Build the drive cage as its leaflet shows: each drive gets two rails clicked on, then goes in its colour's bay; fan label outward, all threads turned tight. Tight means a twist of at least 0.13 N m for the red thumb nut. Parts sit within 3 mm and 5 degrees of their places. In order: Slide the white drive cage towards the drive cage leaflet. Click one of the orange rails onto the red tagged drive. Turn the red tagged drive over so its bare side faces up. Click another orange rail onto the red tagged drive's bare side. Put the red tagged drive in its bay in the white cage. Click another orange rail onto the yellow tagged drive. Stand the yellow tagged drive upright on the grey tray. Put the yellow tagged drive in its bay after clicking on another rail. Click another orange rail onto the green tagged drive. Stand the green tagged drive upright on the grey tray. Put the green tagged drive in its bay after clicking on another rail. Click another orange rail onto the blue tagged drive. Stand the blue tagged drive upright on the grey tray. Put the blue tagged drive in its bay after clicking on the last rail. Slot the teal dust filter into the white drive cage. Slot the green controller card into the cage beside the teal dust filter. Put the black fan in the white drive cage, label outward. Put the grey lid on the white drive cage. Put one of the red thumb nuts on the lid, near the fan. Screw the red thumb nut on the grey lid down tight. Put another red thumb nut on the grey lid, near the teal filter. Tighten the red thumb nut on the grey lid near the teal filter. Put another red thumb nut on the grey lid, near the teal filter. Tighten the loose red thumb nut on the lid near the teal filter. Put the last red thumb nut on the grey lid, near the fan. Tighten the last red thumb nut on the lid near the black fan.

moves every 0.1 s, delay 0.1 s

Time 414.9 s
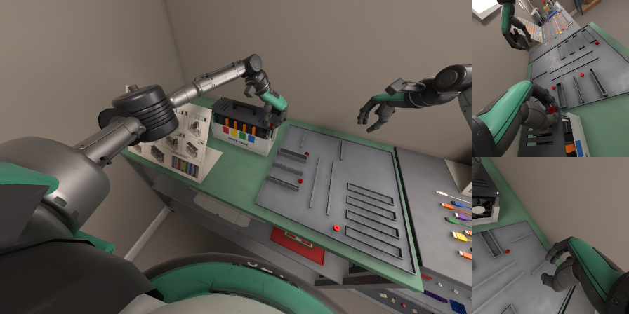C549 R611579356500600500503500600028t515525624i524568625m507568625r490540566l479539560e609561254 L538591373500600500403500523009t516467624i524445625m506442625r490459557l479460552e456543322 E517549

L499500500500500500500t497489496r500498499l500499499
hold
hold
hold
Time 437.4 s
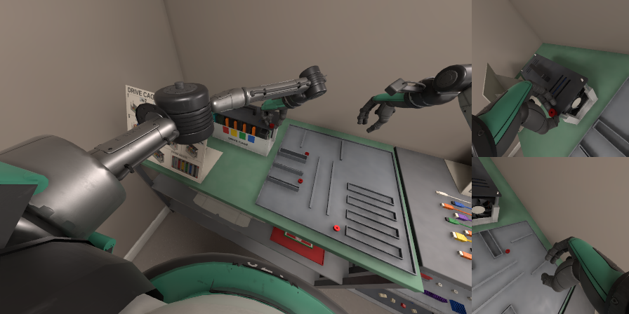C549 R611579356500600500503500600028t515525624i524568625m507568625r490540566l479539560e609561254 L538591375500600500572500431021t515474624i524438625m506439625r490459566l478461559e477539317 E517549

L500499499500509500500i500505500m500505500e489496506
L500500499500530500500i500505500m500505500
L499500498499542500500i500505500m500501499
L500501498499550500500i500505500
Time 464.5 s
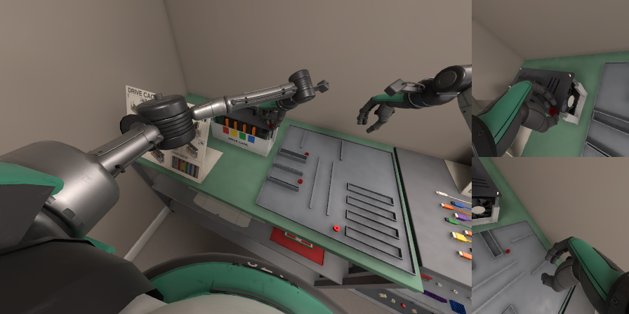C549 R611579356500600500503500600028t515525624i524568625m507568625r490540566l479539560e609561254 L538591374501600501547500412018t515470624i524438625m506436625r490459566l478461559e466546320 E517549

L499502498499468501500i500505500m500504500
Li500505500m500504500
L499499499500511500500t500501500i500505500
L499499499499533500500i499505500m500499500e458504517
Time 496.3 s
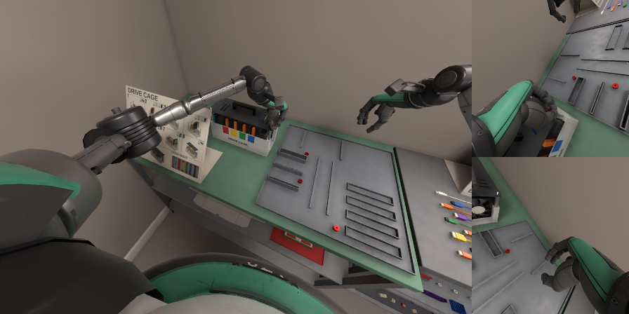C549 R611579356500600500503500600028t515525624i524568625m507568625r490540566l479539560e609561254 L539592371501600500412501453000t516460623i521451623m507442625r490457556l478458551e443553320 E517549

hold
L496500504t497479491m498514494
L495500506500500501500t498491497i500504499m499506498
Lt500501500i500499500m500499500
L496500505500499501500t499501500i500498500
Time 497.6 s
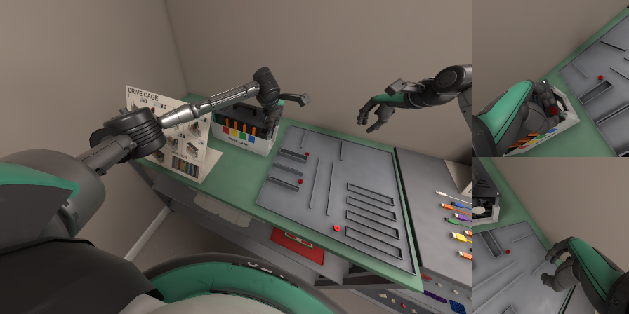C549 R611579356500600500503500600028t515525624i524568625m507568625r490540566l479539560e609561254 L538591373500600499458499409027t514473624i523433625m507431625r490459560l478459554e447553320 E517549

L501501499501475500500i501501500r500501505l500500503
L500500499t501499500r500500502l500500502
Li500502500r500500502
hold
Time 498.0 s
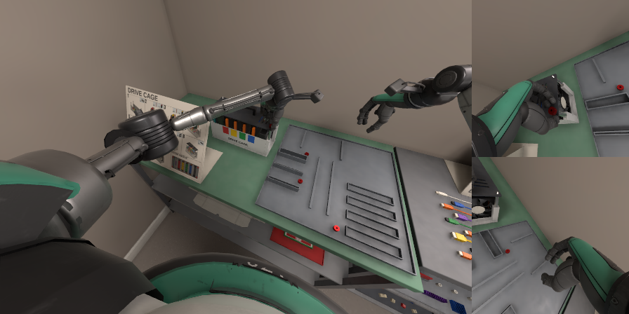C549 R611579356500600500503500600028t515525624i524568625m507568625r490540566l479539560e609561254 L538592373501600500487500401026t515474624i524433625m507433625r490460565l478460558e453554319 E517549

Ll501500501
hold
Lt500498500i500502500m500502500l501500501
L501500500500499501500t500496500i500504500m500504500
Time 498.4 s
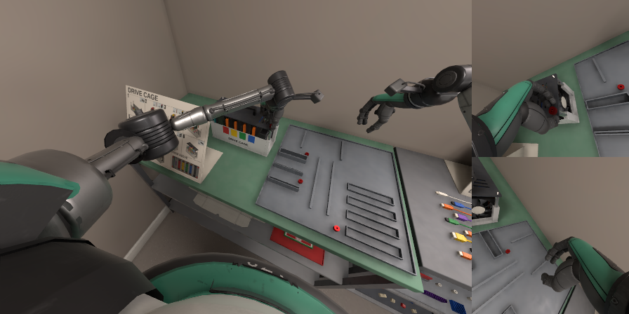C549 R611579356500600500503500600028t515525624i524568625m507568625r490540566l479539560e609561254 L538592373500600500487500401025t515473624i524433625m507433625r490460566l479460559e454554319 E517549

L501501500t500496500i500504500e502496501
Lt500496500i500504500m500504500
Lt500496500i500504500m500504500
Li500504500m500504500
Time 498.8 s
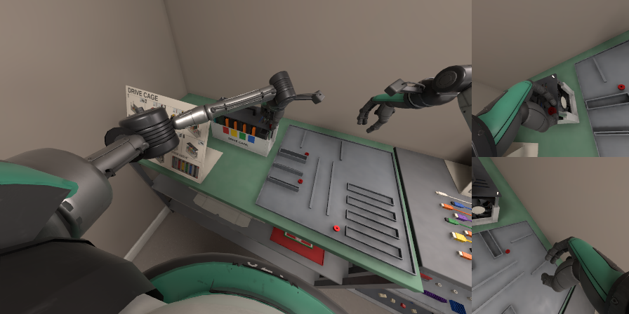C549 R611579356500600500503500600028t515525624i524568625m507568625r490540566l479539560e609561254 L539592373500600500488500401016t515469624i524438625m507438625r490460566l479461559e454553319 E517549

Lt500501500i500505500m499500500
Li500505500
Li500505500
Li500505500
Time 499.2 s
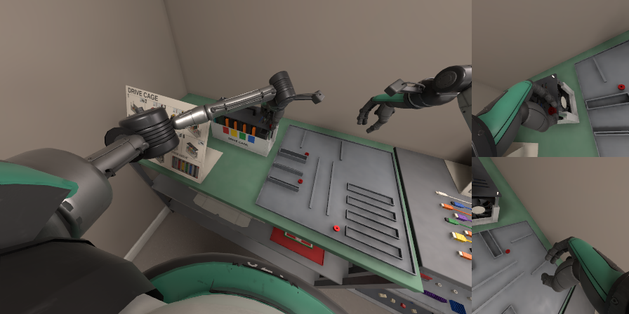C549 R611579356500600500503500600028t515525624i524568625m507568625r490540566l479539560e609561254 L539592373500600500488500401014t515469624i524443625m506438625r490460566l479461559e454553319 E517549

Lt500494499i499502499m500502499
Lt501487496i498505497m500506498r500500497l500500498
L500500499500502500500t501485496i498506497m500506498
L499499499500511500500t501486495i499507497m500506497r500500497l500500497
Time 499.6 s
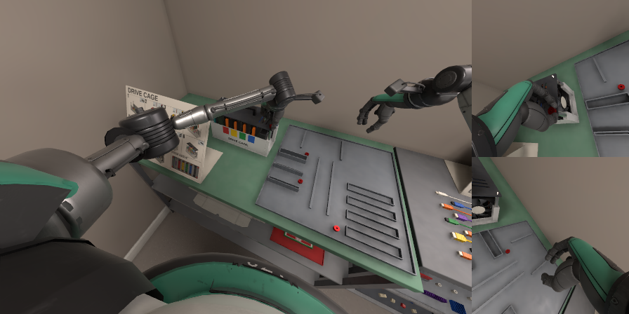C549 R611579356500600500503500600028t515525624i524568625m507568625r490540566l479539560e609561254 L539592373500600500487500401010t515467624i523445625m506439625r490460564l479460558e454553319 E517549

L499499499500521500500t501484495i499508497m500508497r500500497
L499499499500525500500t501481493i498510496m500510496r500500497l501500498
L499499499500526500500t501479492i497511495m500511495r500500497l501499498
L499499500500527500500t500477490i497511495m499512494r500500497l500499498
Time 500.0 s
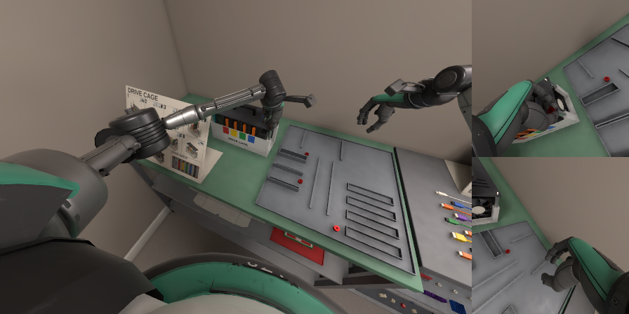C549 R611579356500600500503500600028t515525624i524568625m507568625r490540566l479539560e609561254 L539592373499600500458500409007t517464623i524446625m506440625r490460561l479460555e449554320 E517549

L499499500500525499500t499475489i497513494m499514493l500500498
L499498500500515499500t498476489r500499497l500500498
Ll500499498
Lt496477490l500499498
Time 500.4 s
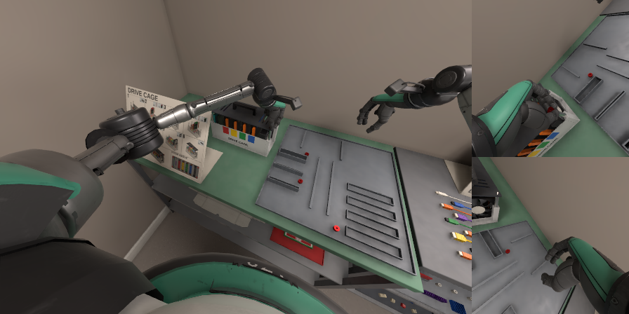C549 R611579356500600500503500600028t515525624i524568625m507568625r490540566l479539560e609561254 L538592373499600500435500424004t520463623i523447624m505441624r491459558l479460553e444554319 E517549

hold
Lt495477490r499499499l500499499
hold
L499499500500502500500t494477489i498512495r499499499
L499499500500510500500
L499499500500519500500
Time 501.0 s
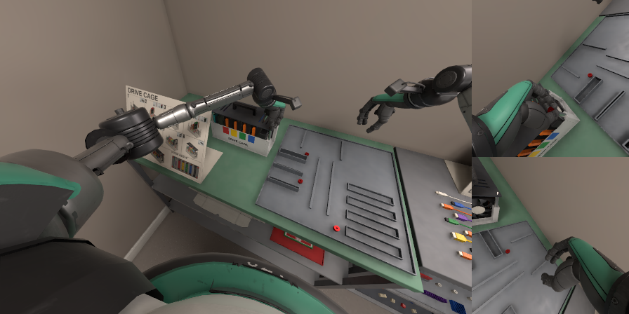C549 R611579356500600500503500600028t515525624i524568625m507568625r490540566l479539560e609561254 L538592373500600500434500425004t520463623i523447624m505441624r490458556l478458551e444554319 E517549

L499499500500523500500t492478489i497506497m501514493r500499500
L498498501500521500500i498503499
L498498502500513500500
L498498503500505500500t492480491i498507497
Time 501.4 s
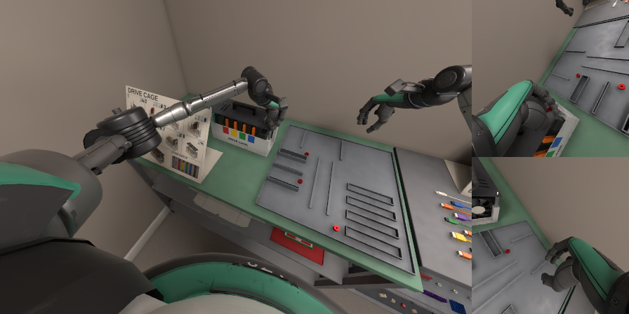C549 R611579356500600500503500600028t515525624i524568625m507568625r490540566l479539560e609561254 L539592372499600500415500448000t519461622i522451623m507440624r490457556l478458551e443553320 E517549

hold
hold
Lt493477490i499510496m498516493
hold
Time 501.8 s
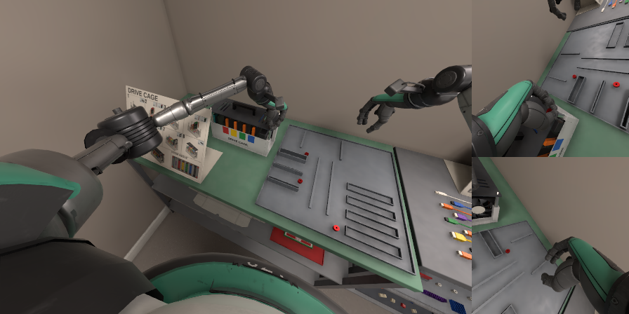C548 R611579356500600500503500600028t515525624i524568625m507568625r490540566l479539560e609561254 L539592372500600500412500452001t518462623i521451623m508441624r490457556l478458551e444553320 E517549

L499500501500500500500
Lt494476489i497508496
Lt494474489i497509496m496516493
Li497509496
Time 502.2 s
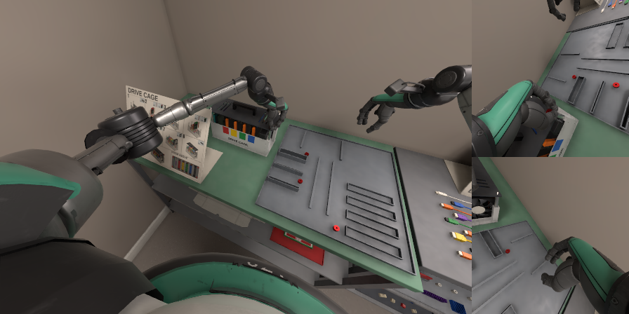C549 R611579356500600500503500600028t515525624i524568625m507568625r490540566l479539560e609561254 L539592372500600500412500452000t517462623i523453623m509442624r490457556l478458551e444553320 E517549

Lt497479491i497508497m497514494
L496500504t498491497i498503498m501507497
L495500505t500501499i499500499m503500499
L495500505t500502499i501499499m503499499
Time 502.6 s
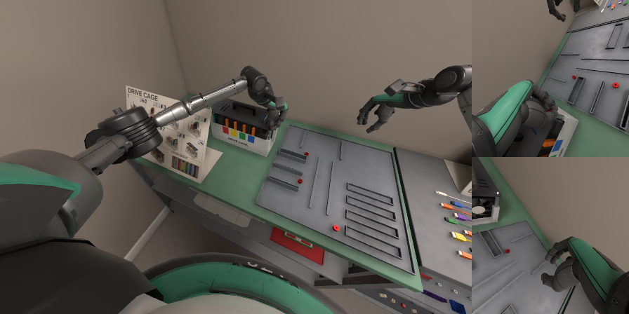C548 R611579356500600500503500600028t515525624i524568625m507568625r490540566l479539560e608561254 L539592372500600500412500452000t517462624i523452624m506441625r490457556l478458551e444553320 E517549

L496500504t498503499i500498500m502498499
Lt498502500i500498500m501498500
L497500502500498500500t497502500m501498500
L498499502500486500500t496509501i502487501m500493500r500501502l500501501
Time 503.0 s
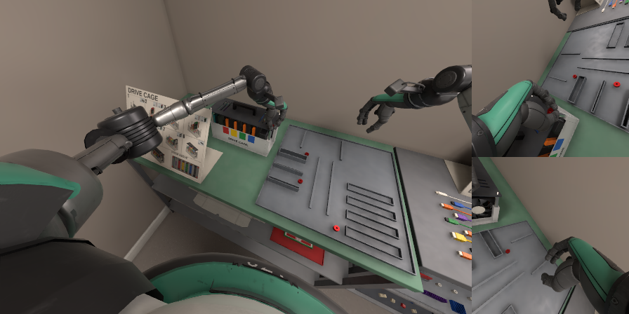C549 R611579356500600500503500600028t515525624i524568625m507568625r490540566l479539560e609561254 L539592372500600500412500452007t519465623i523449624m509438625r490457556l478458551e444553320 E517549

L498499503500470501500t495511501i502484501m499493500r500502506l501502505
L499499502500461501500t496511500i501481500m498495500r500501505l500502503
L501499500500458500500t499502500i499491500m498500500r500501503l501502506
L501500499501458500500i499498501r500500502
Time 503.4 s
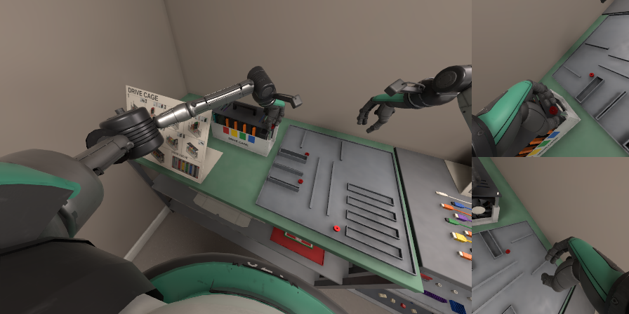C549 R611579356500600500503500600028t515525624i524568625m507568625r490540566l479539560e609561254 L538592373499600499442499418030t514476624i525432624m508431625r490459561l478460555e445553319 E517549

L501502499501460501500i499503501r500500502
L501502499500472501500r500500502l500500502
Lr500500502e510497501
Lr500500502
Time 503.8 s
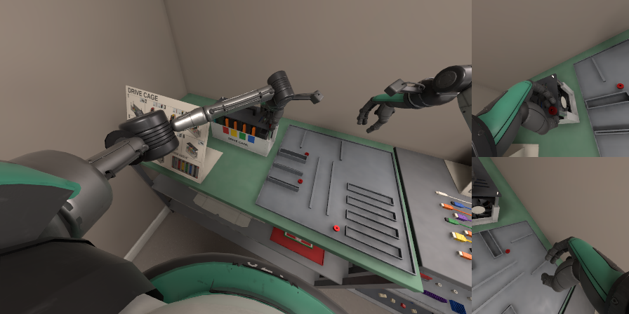C549 R611579356500600500503500600028t515525624i524568625m507568625r490540566l479539560e609561254 L538592373500600500486500401026t515474624i524433625m507433625r490459563l479461558e453555319 E517549

L499500500500500500500r500500502
hold
Lr500501501
Li500501500
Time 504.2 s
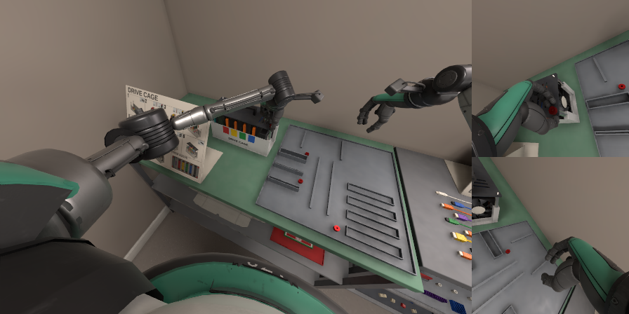C549 R611579356500600500503500600028t515525624i524568625m507568625r490540566l479539560e609561254 L538592373500600500487500401026t515474624i524433625m507433625r490459565l478461559e454554319 E517549

L501500499t500496500i500505500m500504500
L502499499
L501499500501500500500i500505500m500504500
Lt500497500i500505500m500504500
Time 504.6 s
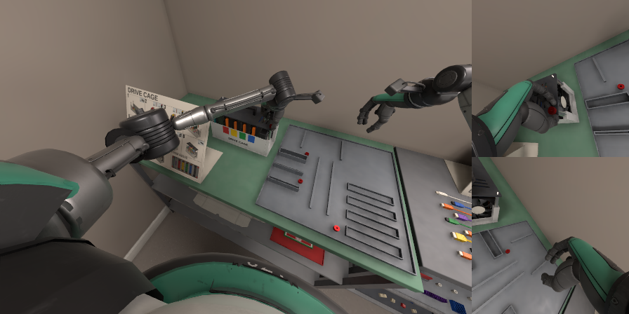C549 R611579356500600500503500600028t515525624i524568625m507568625r490540566l479539560e609561254 L539592373500600500487500401019t515471624i524437625m507436625r490460566l478461559e454554319 E517549

Lt500497500i500505500m500504500
L500500499t500497500i500505500m500504500
Lt500496500i500505500m500499500
Lt500501500i500505500
